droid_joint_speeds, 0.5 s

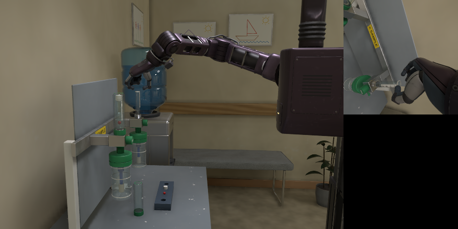R joints 111 37 -100 97 67 -70 30, 595 -128 431, 20 -36 -91, 89 46 2, 17, tips 14 19 91, 14 60 92, 6 36 59, -8 34 51, -18 33 46. Torso joints 742. Base. Camera 201 869 519, 26 -95 -16, -97 -26 0

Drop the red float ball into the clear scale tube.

[-0.12, 0.04, -0.29, 0.59, -0.39, 0.05, 0.75, 0.86, 0.001, 0.006, -0.002, 0.002, -0.009, -0.003, 0.000, 0.003, 0.003, 0.000, 0.000, 0.006, 0.002, -0.001, 0.005, -0.001, 0.000, 0.000, 0.000]
